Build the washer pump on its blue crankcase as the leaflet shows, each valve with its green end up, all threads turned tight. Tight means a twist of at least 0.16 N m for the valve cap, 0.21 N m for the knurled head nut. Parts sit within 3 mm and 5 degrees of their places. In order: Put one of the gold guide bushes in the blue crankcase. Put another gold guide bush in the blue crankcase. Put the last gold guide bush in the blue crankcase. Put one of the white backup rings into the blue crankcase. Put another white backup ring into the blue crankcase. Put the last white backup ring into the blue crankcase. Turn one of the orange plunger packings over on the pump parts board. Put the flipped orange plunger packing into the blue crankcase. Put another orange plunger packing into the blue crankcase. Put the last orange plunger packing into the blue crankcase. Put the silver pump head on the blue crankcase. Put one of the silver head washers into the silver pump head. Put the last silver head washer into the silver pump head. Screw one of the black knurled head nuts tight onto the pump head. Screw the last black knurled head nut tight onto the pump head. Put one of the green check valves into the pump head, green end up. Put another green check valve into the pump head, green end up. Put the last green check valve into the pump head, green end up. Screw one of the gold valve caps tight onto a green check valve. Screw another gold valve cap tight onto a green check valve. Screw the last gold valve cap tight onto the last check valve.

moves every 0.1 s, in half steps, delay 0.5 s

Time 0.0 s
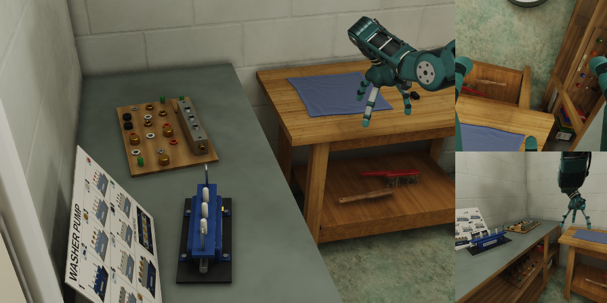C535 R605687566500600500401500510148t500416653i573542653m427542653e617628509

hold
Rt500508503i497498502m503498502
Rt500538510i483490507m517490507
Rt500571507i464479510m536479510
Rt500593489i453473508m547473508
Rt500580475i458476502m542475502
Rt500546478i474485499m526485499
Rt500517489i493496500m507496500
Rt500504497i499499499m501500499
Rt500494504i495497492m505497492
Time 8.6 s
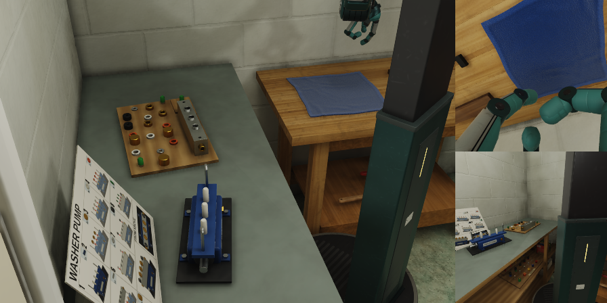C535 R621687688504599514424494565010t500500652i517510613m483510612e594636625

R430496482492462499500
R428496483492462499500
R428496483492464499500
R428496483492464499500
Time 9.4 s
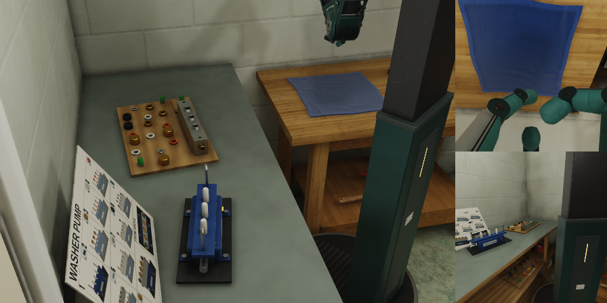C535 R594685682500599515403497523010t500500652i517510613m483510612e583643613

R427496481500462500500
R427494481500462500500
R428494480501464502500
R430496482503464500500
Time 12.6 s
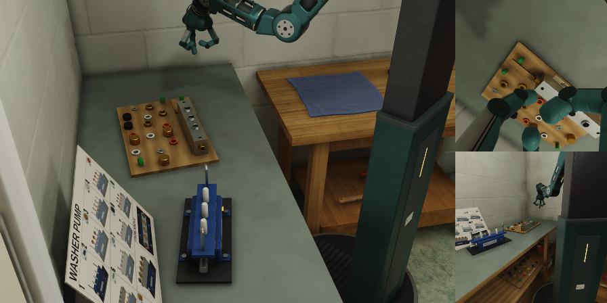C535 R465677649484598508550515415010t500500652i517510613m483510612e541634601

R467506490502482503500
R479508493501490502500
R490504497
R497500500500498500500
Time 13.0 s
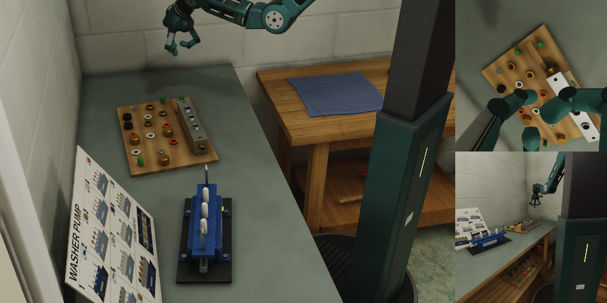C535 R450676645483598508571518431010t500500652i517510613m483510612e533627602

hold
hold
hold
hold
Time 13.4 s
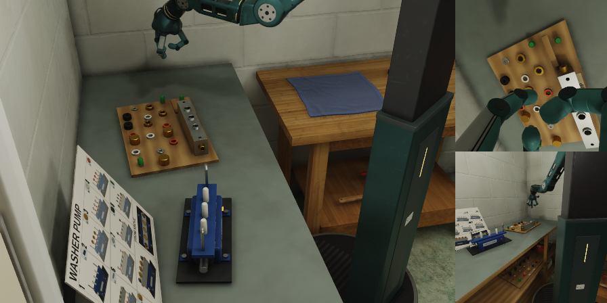C535 R444677644481598508576520438010t500500652i517510613m483510612e530624603

R500504500
R500514500e502514499
R500526500e502528499
R500536500e502540499
R500546500e500542500
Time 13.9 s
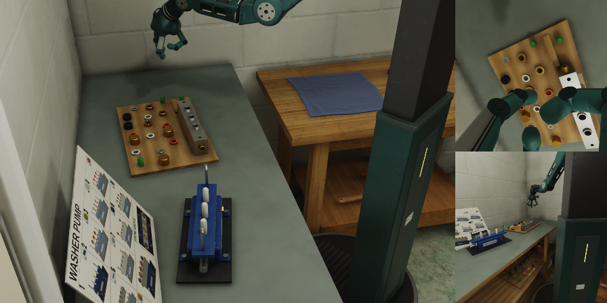C535 R444677644481598508577520439010t500500652i517510613m483510612e530624603

R500554500e500542500
R500548500e500542500
R500544500e500542500
R500542500e500542500
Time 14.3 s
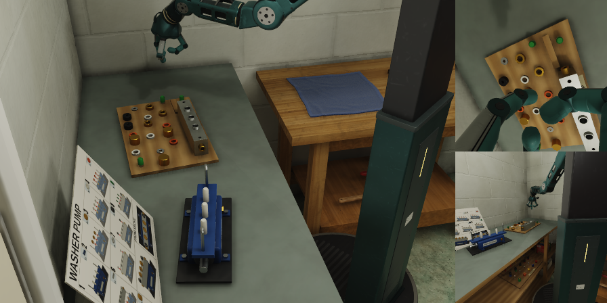C535 R444683644481598508577520439010t500500652i517510613m483510612e530629603

R500540500e500542500
R500540500e500544500
R500542500e502544499
R500542500e502544499
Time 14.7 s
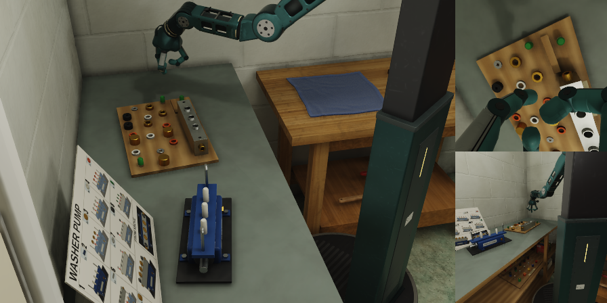C535 R444694644481598508577520439010t500500652i517510613m483510612e530638603

R500542500e500544500
R500542500e500544500
R500540500e502544499
R500532500e502544499
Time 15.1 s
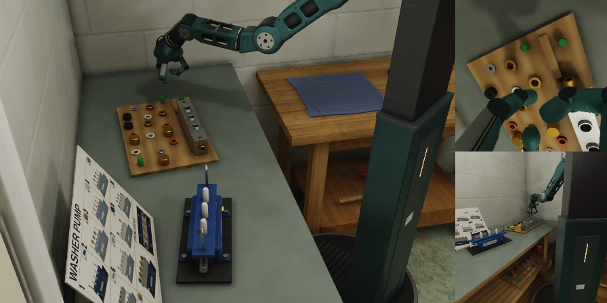C535 R444704644481598508577520439010t500500652i517510613m483510612e530647603

R500518500e502530499
Re500510500
hold
hold
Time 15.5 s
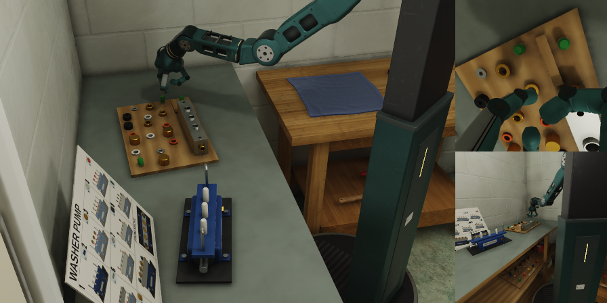C535 R444713644481598508577520439010t500500652i517510613m483510612e530657603

hold
R505526503501500502500
R511550504
R511554504
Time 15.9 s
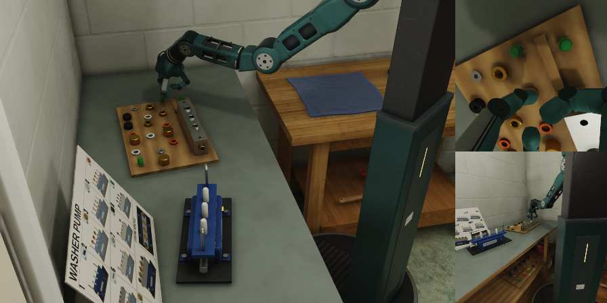C535 R444714644481598508577520439010t500500652i517510613m483510612e530661603

R504542502
R500532500
R499524498
R499516498
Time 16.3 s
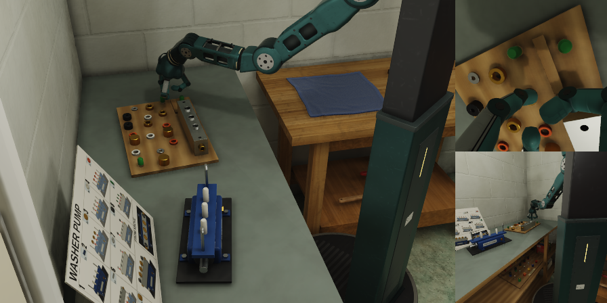C535 R445719644481598508577520439010t500500652i517510613m483510612e531662603

R500510500
R508512501502502499500
R518514504
R531516504499502498500t500498501
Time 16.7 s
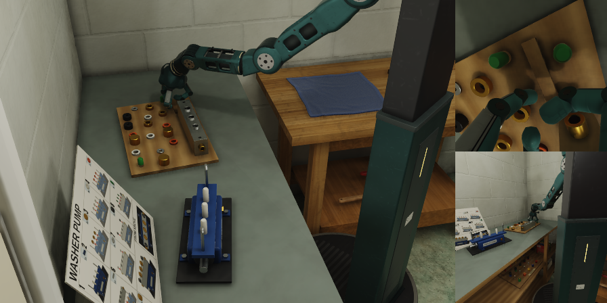C535 R446727644481598508577520439010t500500652i517510613m483510612e530661603

R542518502499504498500
R550518502499504496500
R558520502498504494500
R564520503498504494500t500505499
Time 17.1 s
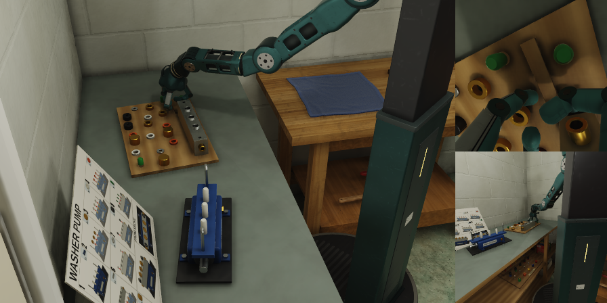C535 R446727645480597510576522439010t500501652i517510613m483510612e531662603

R567522501499504493500
R564522498499504493500t500509496
R559522494497504492500t500513495
R554522491497504492500t500515494
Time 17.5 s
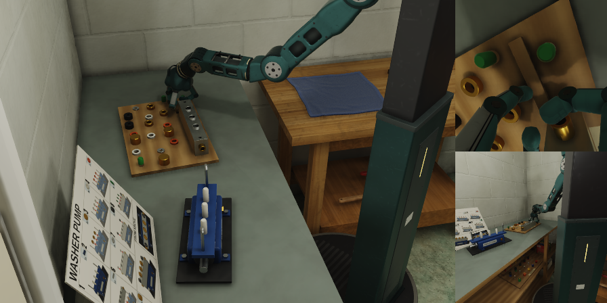C535 R454727644478597510574523437016t500490656i517510613m483510612e538669601

R548522490t500517493
R544524491t500518491
R537524491t500520490
Rt500524488
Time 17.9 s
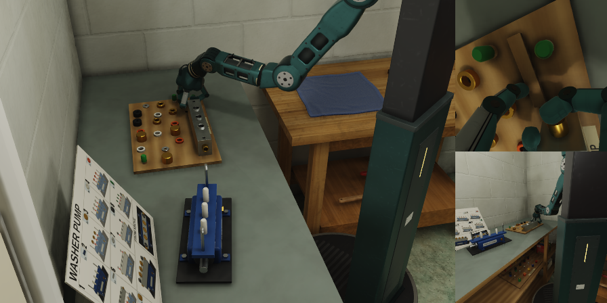C535 R462727644478597511573524436018t500488658i517510613m483510612e547675598

R522522495t500523488
R521522494
R519522492495502494500t500522487
Rt500520487
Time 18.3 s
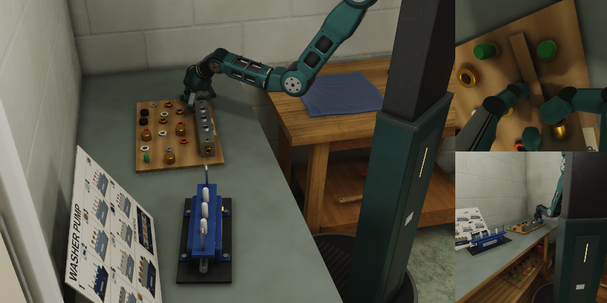C535 R467727643478597512572524435016t500490657i517510613m483510612e552678596

Rt500519487
R516518495t500516489
R506512498
R498506501
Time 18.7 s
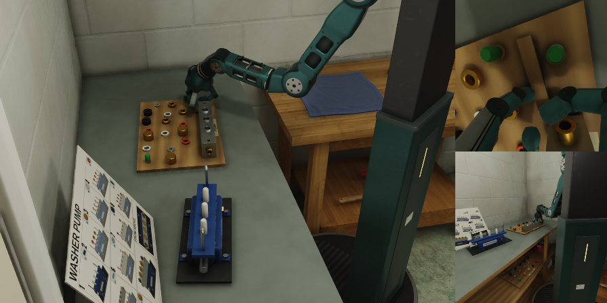C535 R468727643478597511572524435010t500499653i517510613m483510612e552678596

R497496500
R500484500t500507496
R503472500t500504498
R503460500t500496503
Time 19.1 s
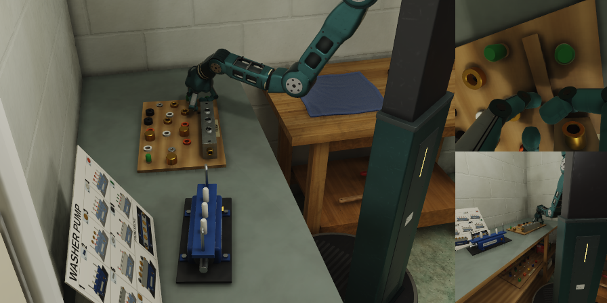C535 R468728643480597510572522435015t500507648i517510613m483510612e552678597

R500454500t500487508
R497450502500502500500
R491432507497510500500t500490506
R480414513497516500500
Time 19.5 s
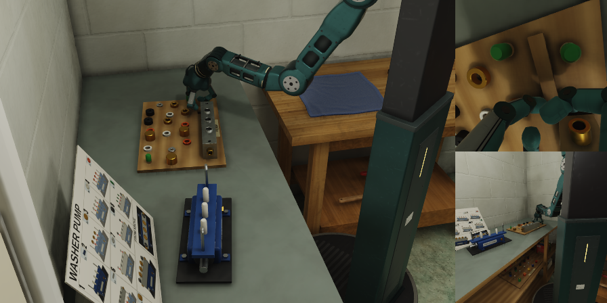C535 R467725643481598510573521434021t500516643i517510613m483510612e550677597

R467406523498514501500
R458410531498510501500
R449416538499508498500
R441420542
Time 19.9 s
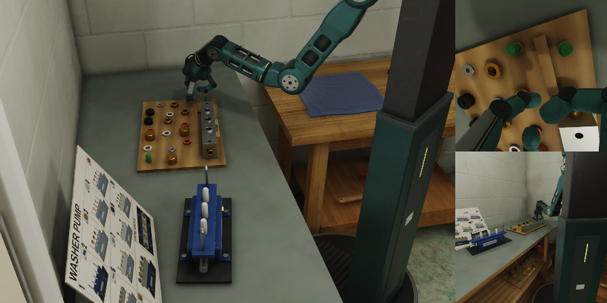C535 R466713644481598510570520432012t500503651i517510613m483510612e547675598

R439422543500502500500
R439424546
R439428546
R443434540
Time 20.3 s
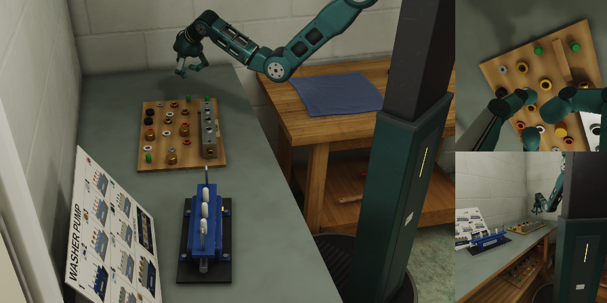C535 R456691651482598510564519426010t500500653i517510613m483510612e535665604

R455450533503494500500
R467470523503488500500
R481488515503486500500
R489494509503490500500
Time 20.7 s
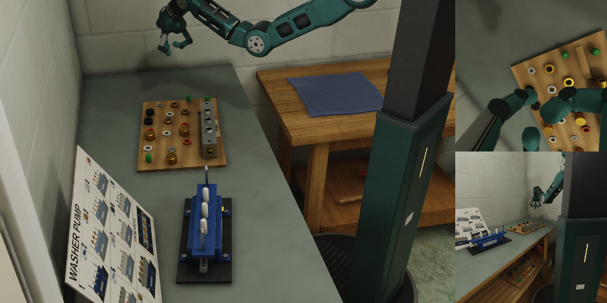C535 R444677660482598510563519425010t500500653i517510613m483510612e521645613

hold
hold
hold
R500502500
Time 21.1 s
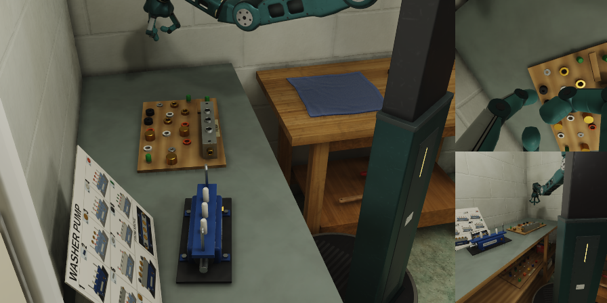C535 R436669665482598510569520430010t500500653i517510613m483510612e516631617

hold
R500506500
R500516500e500514500
R500526500e500528500
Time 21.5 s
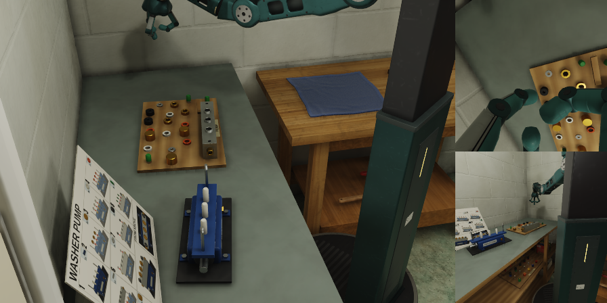C535 R436669666482598511570521431010t500500653i517510613m483510612e516630617

R500536500e500538500
R500544500e500542500
R500550500e502544499
R500548500e500544500
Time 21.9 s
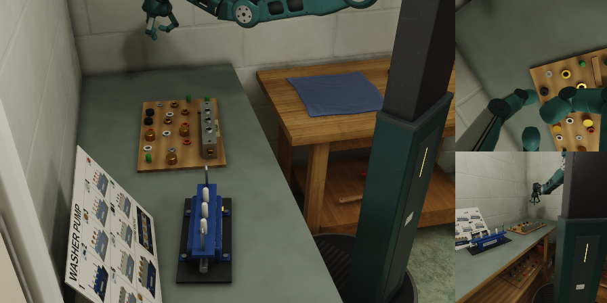C535 R436671666482598511570521431010t500500653i517510613m483510612e516631617

R500542500e500542500
R500540500e500540500
R500538500e500538500
R500540500e500540500
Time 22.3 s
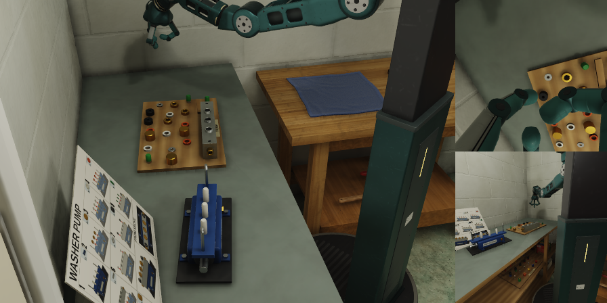C535 R436680666482598511570521431010t500500653i517510613m483510612e516640617

R500542500e500542500
R500538500e500540500
R500536500e500538500
R500538500e500538500
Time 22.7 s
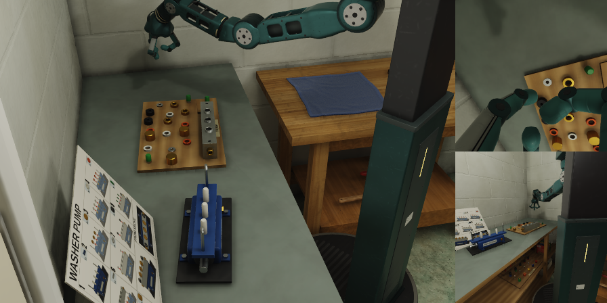C535 R436691666482598511570521431010t500500653i517510613m483510612e516649617

R500538500e500538500
R500538500e500540500
R500540500e500542500
R500542500e500542500
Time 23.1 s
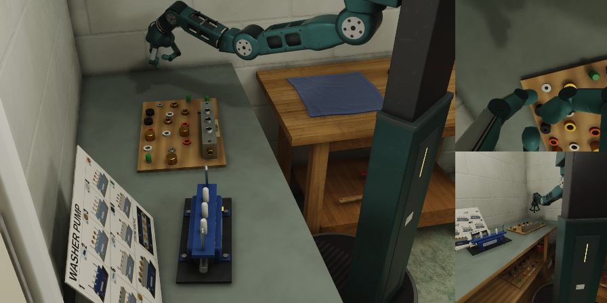C535 R436698666482598511570521431010t500500653i517510613m483510612e516658617

R500540500e500540500
R500538500e500540500
R500540500e500542500
R500536500e500542500
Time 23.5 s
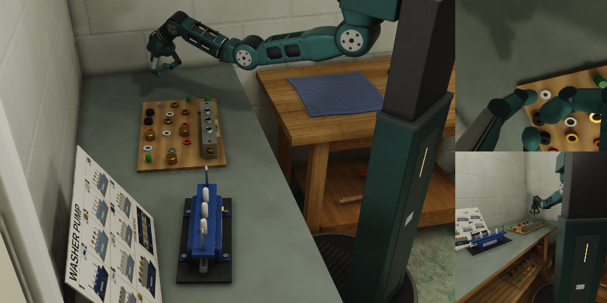C535 R436707666482598511570521431010t500500653i517510613m483510612e516667617

R500526500e498534501
R500514500e498520501
hold
hold
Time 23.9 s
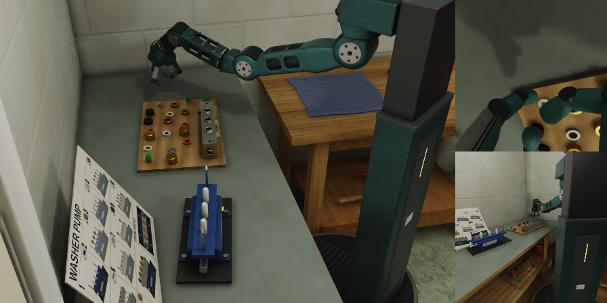C535 R436716666482598511570521431010t500500653i517510613m483510612e516676617

hold
hold
hold
R510518500
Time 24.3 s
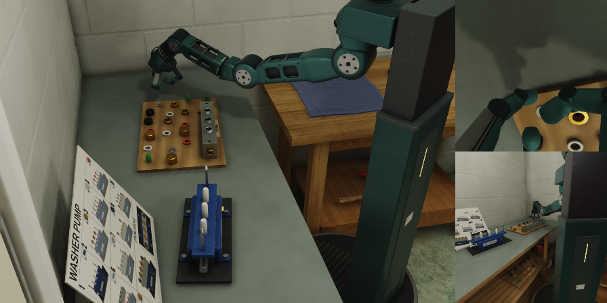C535 R436720666482598511570521431010t500500653i517510613m483510612e515681617

R517532499
R514540502
R504538502
R500534500
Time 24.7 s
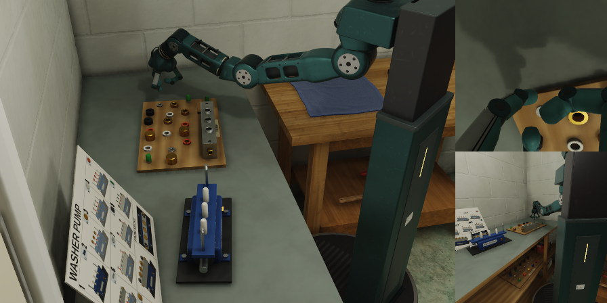C535 R436720666482598511570521431010t500500653i517510613m483510612e516681617

R499524498500498500500
R502516499
R502510499
R502512493
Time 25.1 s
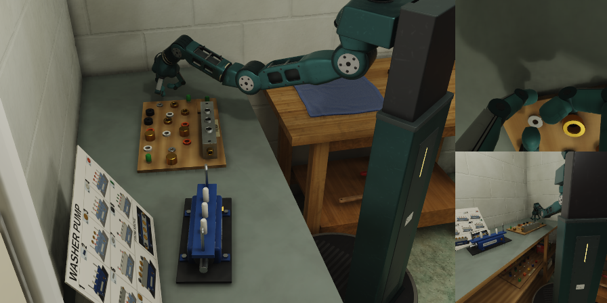C535 R438727666482598511570521431010t500500653i517510613m483510612e518687617

R505516483499498498500
R508520471
R513522462498496497500
R516524456498496497500
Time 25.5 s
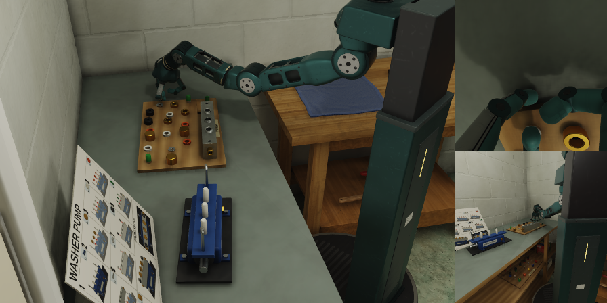C535 R438730666481598511570521432010t500501653i517510613m483510612e518688617

R517524451495494497500t500505497
R518526442493494495500t500507496
R516526434493494495500t500515494
R518526432495492494500t500520492
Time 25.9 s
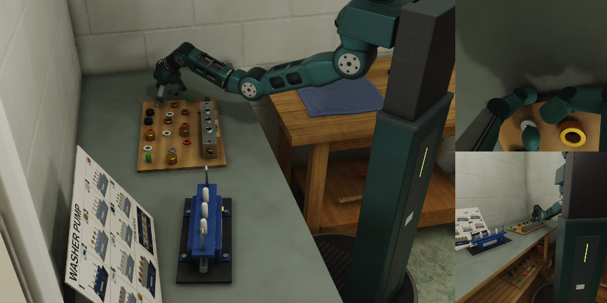C535 R440730662480597512571523434014t500493656i517510613m483510612e520693614

R520526438495492494500t500524490
R521526443492492493500t500528488
R523526446492494493500
R525526445492494493500t500528487
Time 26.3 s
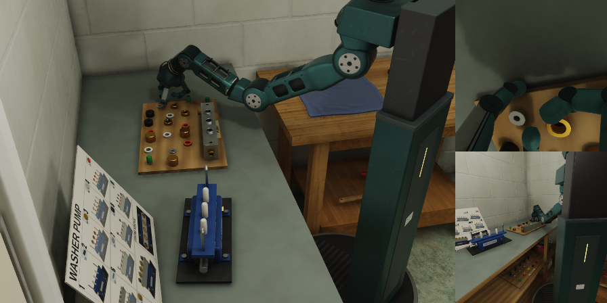C535 R443730655479597512572524435022t500481659i517510613m483510612e523701610

R525526445494492492500t500527486
R520526448493492491500t500528485
R518526455t500528484
R516526462492496493500t500525484
